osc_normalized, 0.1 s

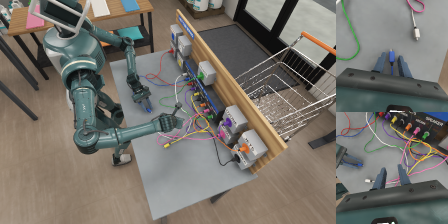R 414 -443 1010, 42 49 -76, 76 -65 0, 32. L 322 -222 861, 21 -61 -77, -95 -32 0, 33. Base. Camera 190 -927 1824, 20 54 -82, 94 -35 1

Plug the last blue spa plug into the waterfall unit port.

[0.000, 0.000, 0.000, 0.000, 0.000, 0.000, 0.42, 0.000, -0.004, 0.000, 0.000, 0.000, 0.000, 0.97, 0.000, 0.000, 0.000]
